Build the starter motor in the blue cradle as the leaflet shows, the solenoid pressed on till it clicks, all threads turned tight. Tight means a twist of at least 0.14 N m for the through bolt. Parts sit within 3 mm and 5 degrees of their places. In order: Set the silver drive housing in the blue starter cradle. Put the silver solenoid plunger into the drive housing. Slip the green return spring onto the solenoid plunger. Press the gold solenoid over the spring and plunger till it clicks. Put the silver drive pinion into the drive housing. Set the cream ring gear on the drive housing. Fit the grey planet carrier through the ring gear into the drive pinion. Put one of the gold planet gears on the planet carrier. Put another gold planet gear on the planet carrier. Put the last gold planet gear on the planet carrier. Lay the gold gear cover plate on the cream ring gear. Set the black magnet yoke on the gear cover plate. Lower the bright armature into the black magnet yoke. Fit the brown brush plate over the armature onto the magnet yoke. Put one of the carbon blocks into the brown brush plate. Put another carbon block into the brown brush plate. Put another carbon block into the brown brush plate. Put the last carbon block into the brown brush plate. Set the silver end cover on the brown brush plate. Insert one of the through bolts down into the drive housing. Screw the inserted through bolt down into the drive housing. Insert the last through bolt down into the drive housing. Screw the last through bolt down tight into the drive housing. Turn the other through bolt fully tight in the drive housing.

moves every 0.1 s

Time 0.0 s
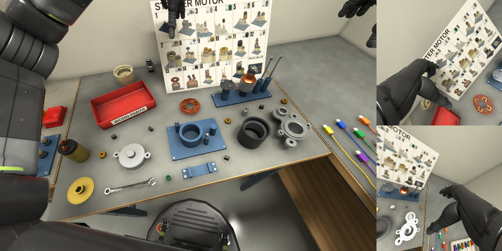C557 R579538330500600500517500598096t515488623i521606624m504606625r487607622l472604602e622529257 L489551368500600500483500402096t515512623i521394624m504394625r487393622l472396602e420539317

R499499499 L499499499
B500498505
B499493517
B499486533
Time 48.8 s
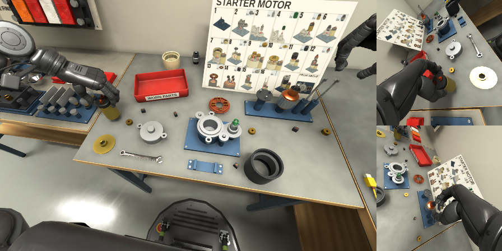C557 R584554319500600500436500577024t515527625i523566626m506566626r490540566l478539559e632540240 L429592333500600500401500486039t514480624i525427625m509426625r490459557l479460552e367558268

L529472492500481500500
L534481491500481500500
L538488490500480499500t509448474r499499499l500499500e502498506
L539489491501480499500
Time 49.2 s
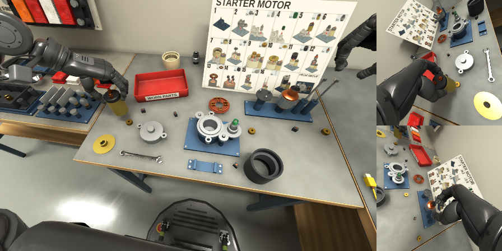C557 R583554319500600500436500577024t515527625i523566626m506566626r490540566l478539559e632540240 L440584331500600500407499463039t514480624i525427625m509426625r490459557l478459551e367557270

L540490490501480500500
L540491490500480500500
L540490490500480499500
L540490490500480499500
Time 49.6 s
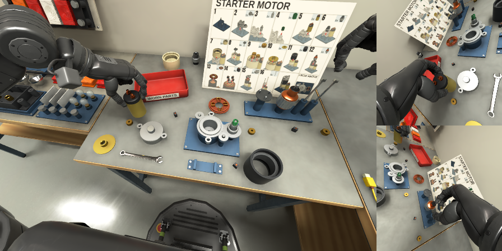C557 R584554319500600500436500577024t515527625i523566626m506566626r490540566l478539559e632540240 L456582327500600500421500439039t517481625i525427625m509427625r490458556l478458551e373559281

L539490490500480499500
L539490489500480500500e535497546
L540490489500480500500
L540490490500480500500
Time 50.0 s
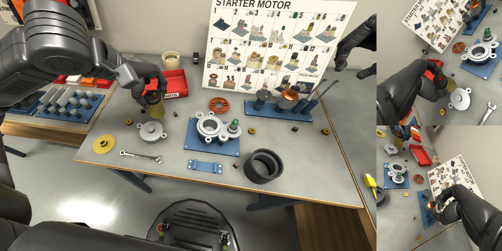C557 R583554319500600500436500577024t515527625i523566626m506566626r490540566l478539559e632540240 L474578323500600500444500417039t517481625i525427625m509427625r490458556l478458551e387559299

L540490490500480499500e554484542
L539490489500480499500e554472535
L538490489500480500500e554461528
L539490489500480500500e556456522
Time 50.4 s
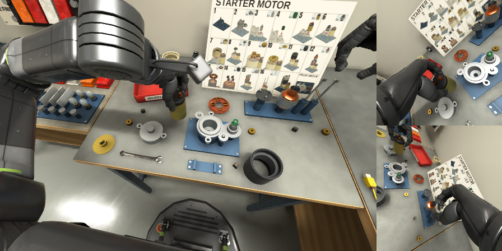C557 R583554319500600500436500577024t515527625i523566626m506566626r490540566l478539559e632540240 L491575319500600500469500405039t517481625i525427625m509427625r490458556l478458551e409548314

L539490490500481500500e557455514
L538490490499481499500e556455506
L538489490500480499500e557453499
L538490490500480499500e556454492
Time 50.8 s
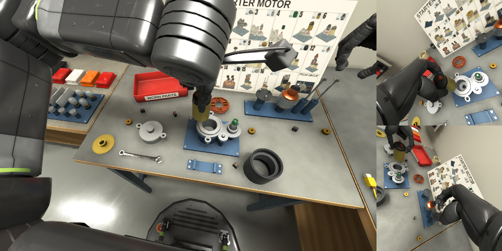C557 R583554319500600500436500577024t515527625i523566626m506566626r490540566l478539559e631540240 L507571315500600500497500400039t518481625i525427625m509427625r490458556l478458551e432529317

L538490490500480500500e555457487
L538490490500481499500e552461482
L536491490500481499500e550466478
L531493492500483499500e544471476
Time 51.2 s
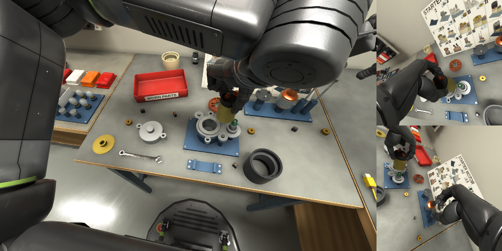C557 R583554319500600500436500577024t515527625i523566626m506566626r490540566l478539559e631540240 L521569312500600500521500402039t518481625i525427625m509427625r490458556l478458551e454514311

L521499494500487500500e534480480
L510504496500492500500e520490488
L503504498500496499500e510497495
hold
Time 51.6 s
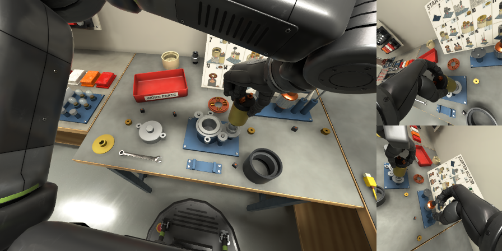C557 R583554319500600500436500577024t515527625i523566626m506566626r490540566l478539559e631540240 L529570310500600500538500407039t518481625i525427625m509427625r490458556l478458551e463508305

hold
hold
hold
hold
hold
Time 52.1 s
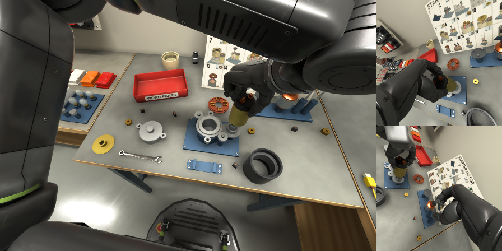C557 R583554319500600500436500577024t515527625i523566626m506566626r490540566l478539559e631540240 L529570310500600500538500407039t518481625i525427625m509427625r490458556l478458551e463508305

L497497500
hold
hold
hold
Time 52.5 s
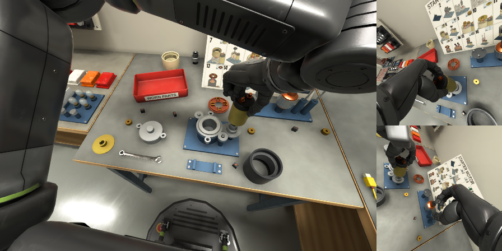C557 R583554319500600500436500577024t515527625i523566626m506566626r490540566l478539559e631540240 L529570310500600500538500407039t518481625i525427625m509427625r490458556l478458551e463508305

L499498499500502500500
L498498499500505500500
L498498499500509500500
L498498499500512500500t504448474r500499499
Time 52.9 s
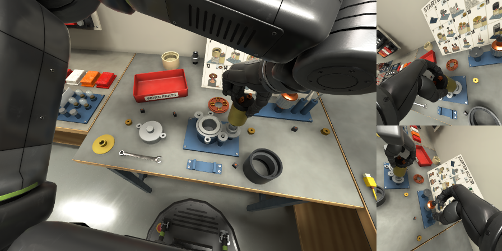C557 R583554319500600500436500577024t515527625i523566626m506566626r490540566l478539559e631540240 L529570310500600500529500404039t518481625i525427625m509427625r490458556l478458551e461508306

L498498500500512500500
L497498500500510500500
L498498499500507500500
L498498499500505500500
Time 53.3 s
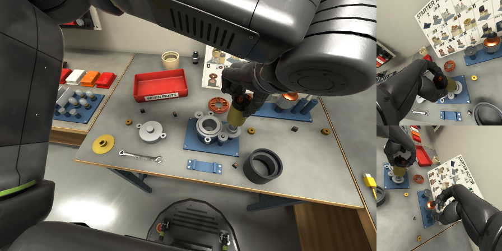C557 R583554319500600500436500577024t515527625i523566626m506566626r490540566l478539559e631540240 L528571310500600499516499401039t516481624i525427625m509426625r490457556l478458551e458509307

L499498499
hold
hold
L499500500500502499500
L499502500500504499500
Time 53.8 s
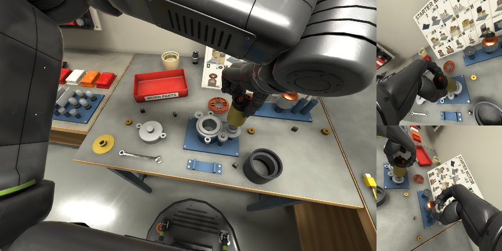C557 R583554319500600500436500577024t515527625i523566626m506566626r490540566l478539559e631540240 L528571310500600499514499401039t516481624i525427625m509426625r490457556l478458551e457509308

L499505500
L499507499
L499511499
L499515499
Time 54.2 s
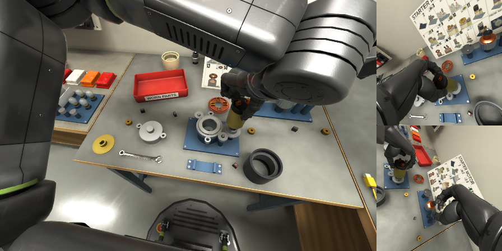C557 R583554319500600500436500577024t515527625i523566626m506566626r490540566l478539559e631540240 L528575310500600499511499401039t516481624i525427625m509426625r490457556l478458551e457511309

L499518499t507448474
L499518499e505507503
L499514499e504505502
L499508499e503503501
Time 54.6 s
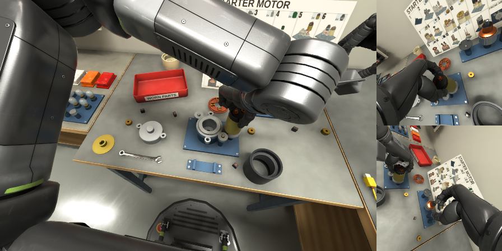C557 R583554319500600500436500577024t515527625i523566626m506566626r490540566l478539559e631540240 L528583310500600499511499401039t517481625i525427625m509427625r490457556l478458551e459515310

L499503499e501502501
Le502501500
hold
hold
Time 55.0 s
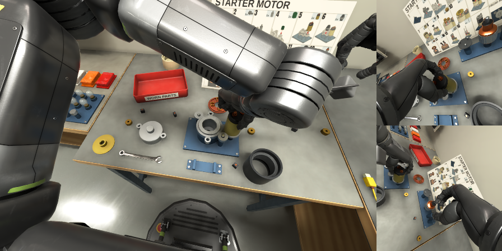C557 R583554319500600500436500577024t515527625i523566626m506566626r490540566l478539559e631540240 L529584310500600499511499401039t517481625i525427625m509427625r490457556l478458551e459515311

hold
L498500499500501500500
L498503499
L499505499500501500500
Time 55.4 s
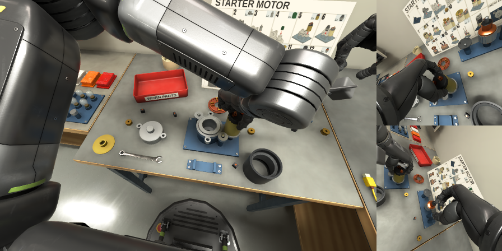C557 R583554319500600500436500577024t515527625i523566626m506566626r490540566l478539559e631540240 L529585310500600500511500401039t517481624i525427625m509427625r490457556l478458551e459516311

L499509499
L499512499499501500500
L498515499
L498517499
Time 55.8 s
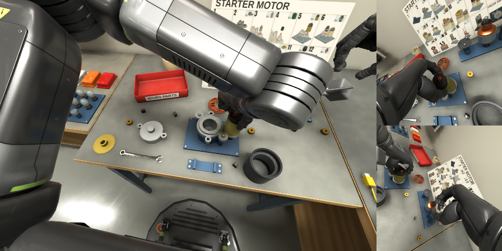C557 R583554319500600500436500577024t515527625i523566626m506566626r490540566l478539559e632540241 L529586311502600500510500401039t517482624i525428625m508427624r490457556l478458551e459517312

L499519499
L499519498t505447474i496527491m497525490
hold
hold
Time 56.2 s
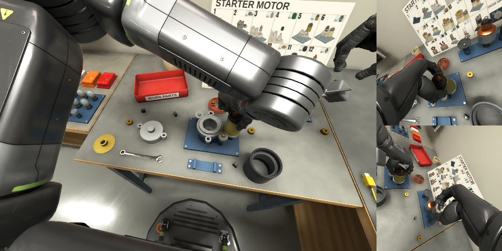C557 R583554319500600500436500577024t515527625i523566626m506566626r490540566l478539559e632540241 L529586312502600501510501401039t515482624i525428625m506428623r490457556l478458551e459517312

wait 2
L498512498
L498507498
L498503498
L498499498
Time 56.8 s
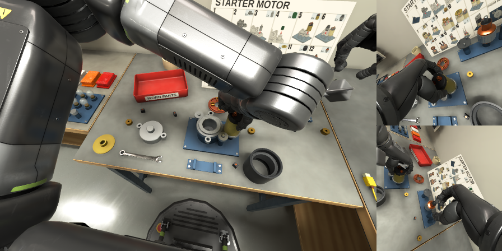C557 R583554319500600500436500577024t515527625i523566626m506566626r490540566l478539559e631540240 L529586311501600500510500401039t515482624i525428625m506428624r490457556l478458551e459517312

L498495498
L498492498
L498492498e499494497
hold
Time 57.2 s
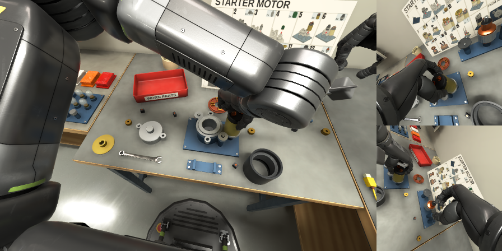C557 R583554319500600500436500577024t515527625i523566626m506566626r490540566l478539559e631540240 L528584310500600499510499400039t515481624i525428625m506427624r490457556l478458551e458515310

hold
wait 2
L500497498
L500499499
L499500499t506448475m499527489
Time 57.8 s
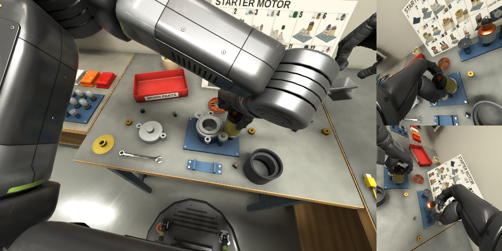C557 R583554319500600500436500577024t515527625i523566626m506566626r490540566l478539559e631540240 L528585310500600499510499400039t515481624i525428625m506427625r490457556l478458551e459515310

L499501499
hold
hold
hold
L499500499t502471492i497514497m499514496
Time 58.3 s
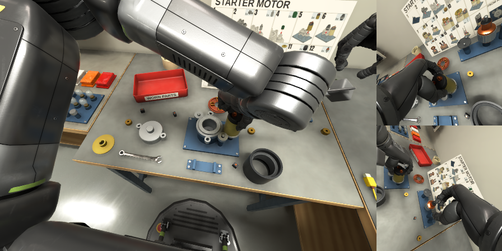C557 R583554319500600500436500577024t515527625i523566626m506566626r490540566l478539559e631540240 L528585310500600500510500400039t516482624i526428625m507427624r490457556l478458551e459516311

Lt499500500i499500500m500501500
Lt500501500i500499500m500499500
Lt500501500i501498500m500498500
Lt500501500i500498500m500498500
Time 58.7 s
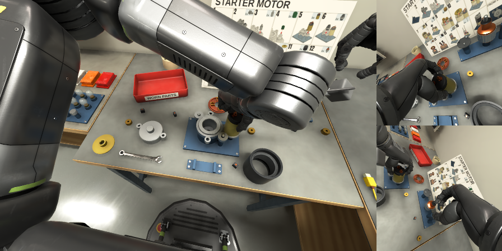C557 R583554319500600500436500577024t515527625i523566626m506566626r490540566l478539559e631540240 L529585310500600499510499400044t515485624i526426625m507425625r490457556l478458551e459516311

Lt500501499i500498500m500498500
L498499499t500507499i499492500m500491500r500501504l500501503
Lt500509499i499488500m500487500
Lt500507500i499491500m500490500r500502507l501502506
Lt500503501i499497500m500497500l501501503
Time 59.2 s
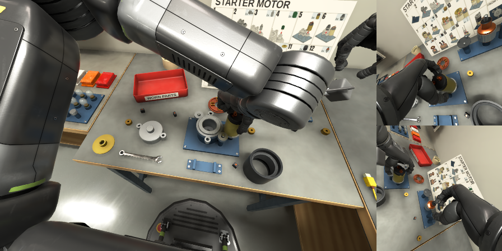C557 R583554319500600500436500577024t515527625i523566626m506566626r490540566l478539559e631540240 L528585310500600499510499400061t515491623i525416625m507415625r490458559l478459554e459516311

Lt500500501r500500504l500500503
Lr500500502l500500502
L499495499t500499500r500500502
L499489499
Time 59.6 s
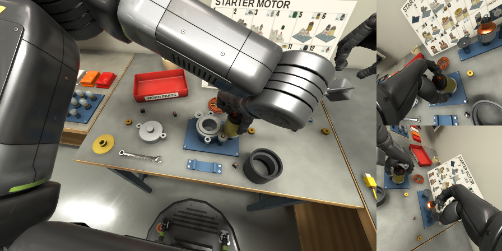C557 R583554319500600500436500577024t515527625i523566626m506566626r490540566l478539559e631540240 L528585310500600499510499400063t515493624i524415625m507414625r490459564l478460558e458516311

L499480499r500500502l501500501
L499473499
L499472499
L499476499l500501501
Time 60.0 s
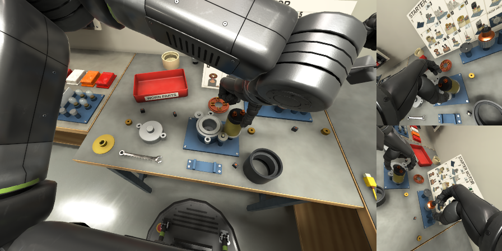C557 R583554319500600500436500577024t515527625i523566626m506566626r490540566l478539559e631540240 L528577310500600499510499400062t515492624i524415625m507414625r490459566l479460559e456512309

L499485499
hold
hold
hold
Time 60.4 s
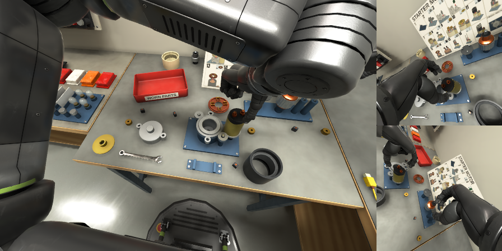C557 R583554319500600500436500577024t515527625i523566626m506566626r490540566l478539559e631540240 L529572310500600499510499400062t515492624i524415625m507414625r490459566l478461560e456510308

L499500500500503500500
L499500500500507500500
L499500499501511500500e492499501
L499501499501515500500
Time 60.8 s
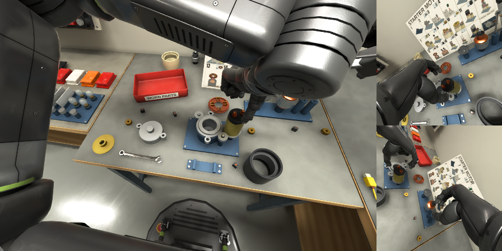C557 R583554319500600500436500577024t515527625i523566626m506566626r490540566l478539559e631540240 L529573310500600499498499400062t515492624i524415625m507414625r490459566l478461560e454511309

L499501499501517500500
L499502499500517500500
L499502499500518500500
L499502499500518499500
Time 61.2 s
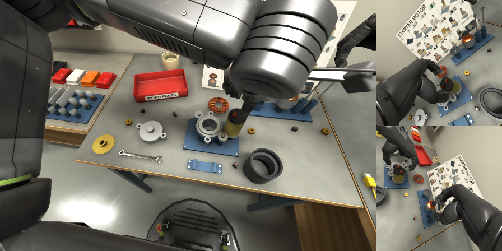C557 R583554319500600500436500577024t515527625i523566626m506566626r490540566l478539559e631540240 L529574310499600500473500404062t515492624i524415625m507414625r490459566l478461560e448513311

L499501499500518499500
L499502499500518500500
L499506499500514500500
L499511499500510500500
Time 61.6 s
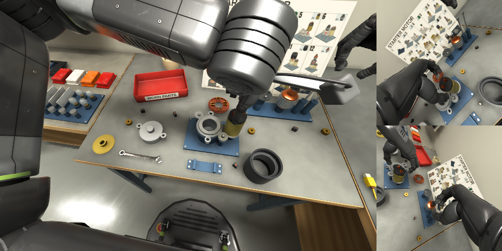C557 R583554319500600500436500577024t515527625i523566626m506566626r490540566l478539559e631540240 L529576310500600500452500412062t515492624i524415625m507414625r490459566l478461560e442517313

L499518499e498508504
L499521500
L498518499
L499512499
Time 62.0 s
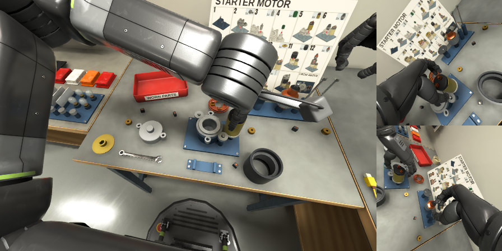C557 R583554319500600500436500577024t515527625i523566626m506566626r490540566l478539559e631540240 L529583310500600500450499413062t515492624i524415625m507414625r490459566l478461560e442520315

L499506499
hold
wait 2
Lt500495500i500505500m499505500
hold
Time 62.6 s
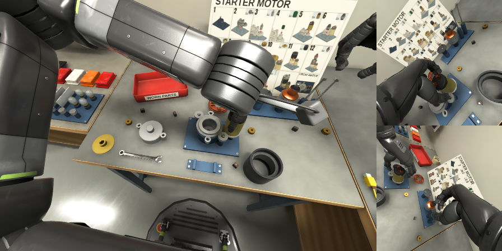C557 R583554319500600500436500577024t515527625i523566626m506566626r490540566l478539559e631540240 L529585310500600500450500413061t515491624i524416625m507415625r490459566l478461560e442521315

Lt500495500i500505500m500505500
Lt500495500i500505500m500505500
Li500505500
Lt500496500i500505500m500505500
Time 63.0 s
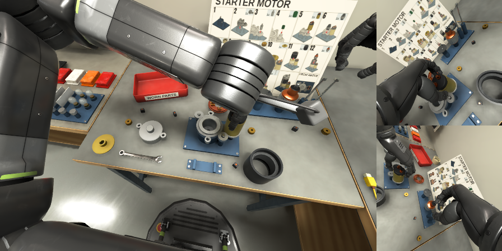C557 R583554319500600500436500577024t515527625i523566626m506566626r490540566l478539559e631540240 L529585310500600500450500413048t515485624i524423625m506422625r490459566l478461560e442521315

Lt500496500i500505500m500504500
Lt500496500i500502500m500504500
Lt500501500i500499500m500504500
Lt500493499i499504499m500502499
Lt501479496i499511498m500508498r500500497l501499498
Lt503467490i498517496m500514495
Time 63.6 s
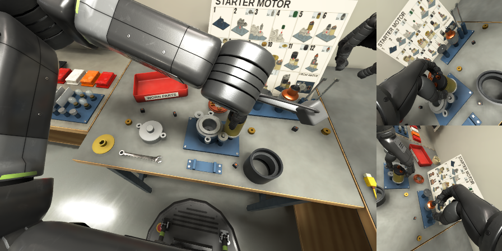C557 R583554319500600500436500577024t515527625i523566626m506566626r490540566l478539559e631540240 L529585310500600500450500413042t515482624i524425625m506425625r490459566l478461559e442521315

Lt503465489i498518496m499516495r500500497l501499497
Lt503465489i498519496m499517495r500500497l501500497
Lr500500497
Lr500500497l500500498
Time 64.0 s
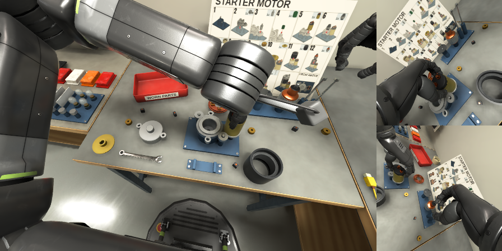C557 R583554319500600500436500577024t515527625i523566626m506566626r490540566l478539559e631540240 L529585310500600500450500413040t515481624i524426625m506426625r490459562l479460556e442521315

Lm500517494r500500497l500500498
hold
L499499500500497500500r500499497l500499498
L499499500501493500500
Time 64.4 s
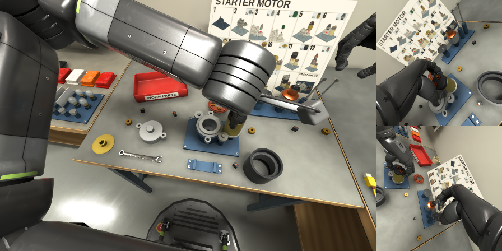C557 R583554319500600500436500577024t515527625i523566626m506566626r490540566l478539559e631540240 L529585310500600500453500412040t515481624i525426625m506426625r490459558l479460553e443521315

L499499499501488500500
L498499499500485500500r500499498l500499498
L498499500500484500500
L498499500500485500500t509465489m499518494
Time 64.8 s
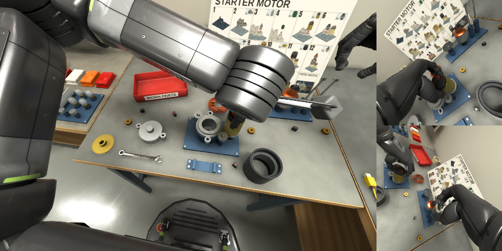C557 R583554319500600500436500577024t515527625i523566626m506566626r490540566l478539559e631540240 L529585310500600500470500405039t509481624i525427625m507425625r490458556l478459551e448520314

L497499499500489500500
L497499499500493500500t514465489r499499500
L497499499500496500500
Lt516465489i495518495m499519494
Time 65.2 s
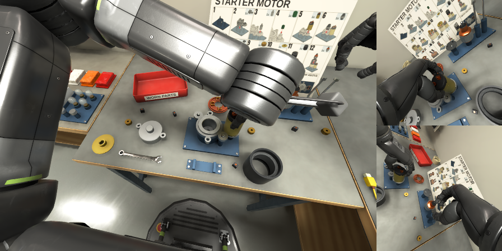C557 R583554319500600500436500577024t515527625i523566626m506566626r490540566l478539559e631540240 L529585310500600500478500403039t508480624i526427625m507425625r490457556l478459551e450520314

hold
Lt517465489
hold
Lt509481496i497510498m499510497
Lt499500500i501500500m500499500
Lt499501500i500499500
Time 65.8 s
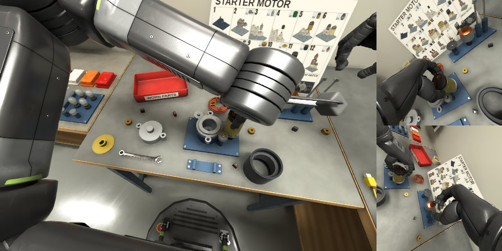C557 R583554319500600500436500577024t515527625i523566626m506566626r490540566l478539559e631540240 L529584310500600500478500402042t509482624i526426626m507424625r490457556l478459551e450520314

Lt499501500i500499500m500498500
Lt500502500i500499500m500498500
Lt500502500i500498500m500497500
Lt503508500i499493500m500492500r500501502l500501503
Lt504510500i498488499m500490500r500502506
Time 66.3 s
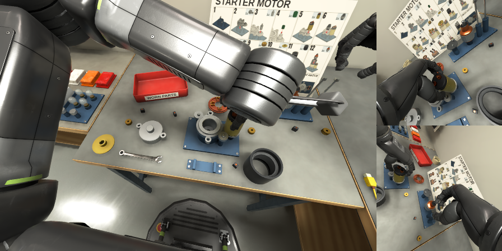C557 R583554319500600500436500577024t515527625i523566626m506566626r490540566l478539559e631540240 L529585310500600500479500402049t509485624i526422626m507420625r490457556l478459551e451519314

Lt505507500i498492500m500494500r500501505l501502506
Lm500499500
Lt502500500i499501500r500500502l500500503
Lt502500500r500500502l500500502
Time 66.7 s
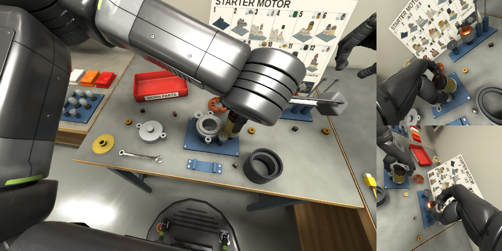C557 R583554319500600500436500577024t515527625i523566626m506566626r490540566l478539559e631540240 L529585310500600500479500402062t514492624i524414625m507415625r490459562l478460557e451519314

L499495499
L499488499r500500502l501501502e499491496
L499479499r500500502l501500501
L499471499l501500501
